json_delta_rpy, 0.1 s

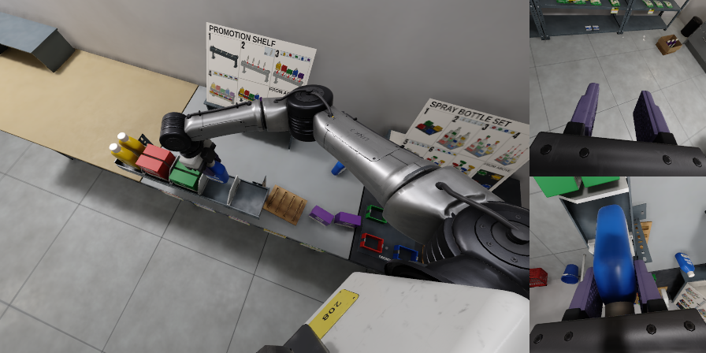R 525 -86 1176, -26 -15 -95, 49 -87 1, 39. L 130 758 1282, 5 89 -46, 99 1 13, 44. Base. Head -40 69. Camera 203 -36 1800, 28 -23 -93, -65 -76 0

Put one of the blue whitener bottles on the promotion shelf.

{"right": {"position": {"x": 0.1, "y": -0.2, "z": -9.8}, "grip": 0.32}}
